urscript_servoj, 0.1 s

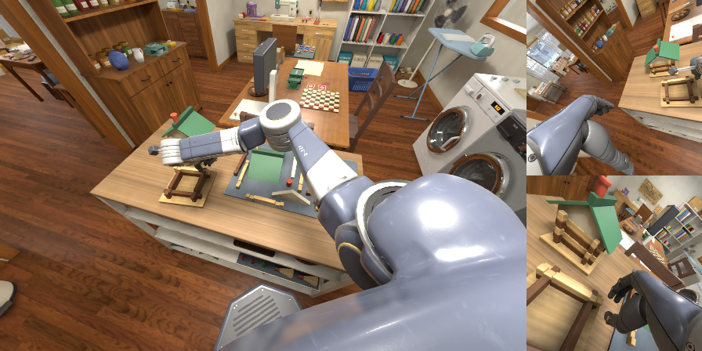R joints 2 87 -108 59 56 -80 106, 630 -52 109, 4 -3 -100, 78 -63 5, 23, tips 15 28 124, 23 66 126, 6 66 126, -10 40 66, -21 39 59. L joints 61 94 -41 97 78 -107 30, 465 306 428, 0 0 -100, -100 0 0, 96, tips 15 12 123, 21 -106 124, 4 -106 125, -13 -107 122, -28 -104 102. Torso joints 632. Base. Head -28 51. Camera 101 -34 647, 55 -30 -78, -47 -88 0
servoj([0.0322, 1.5099, -1.8785, 1.0305, 0.9706, -1.3999, 1.8429]) # right
rq_move(195) # right
set_thumb([0.015, 0.028, 0.124]) # right
set_index([0.023, 0.066, 0.126]) # right
set_middle([0.006, 0.066, 0.126]) # right
set_ring([-0.010, 0.040, 0.066]) # right
set_little([-0.021, 0.039, 0.059]) # right
servoj([1.0663, 1.6432, -0.7196, 1.7015, 1.3653, -1.8696, 0.5233]) # left
rq_move(0) # left
set_thumb([0.015, 0.012, 0.123]) # left
set_index([0.021, -0.106, 0.124]) # left
set_middle([0.004, -0.106, 0.125]) # left
set_ring([-0.013, -0.107, 0.122]) # left
set_little([-0.028, -0.104, 0.102]) # left
set_torso([0.632])
set_base([0.000, 0.000, 0.0000])
set_head([-0.4929, 0.8948])

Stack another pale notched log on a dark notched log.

servoj([0.1764, 1.5245, -1.8888, 1.2902, 0.9344, -1.4751, 1.9546]) # right
rq_move(196) # right
set_thumb([0.014, 0.029, 0.124]) # right
set_index([0.023, 0.065, 0.126]) # right
set_middle([0.006, 0.065, 0.126]) # right
set_little([-0.021, 0.039, 0.060]) # right
servoj([1.0685, 1.6387, -0.7218, 1.7036, 1.3631, -1.8671, 0.5215]) # left
set_torso([0.633])
set_head([-0.4908, 0.8934])
